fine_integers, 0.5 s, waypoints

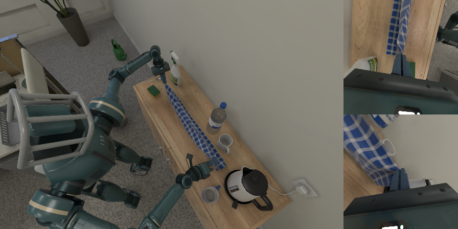R 625 163 981, 62 71 -33, 40 8 91, 2. L 220 601 979, 27 -23 -93, -74 -67 -5, 2. Camera 494 -89 1855, -16 46 -88, 96 27 -3
62478,16271,98091,11070,20951,16276,221,21997,60143,97924,27336,-12275,5299,217

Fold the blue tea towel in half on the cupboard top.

56410,10122,90016,10023,23251,14771,534,16945,55285,90142,26551,-13020,8093,355
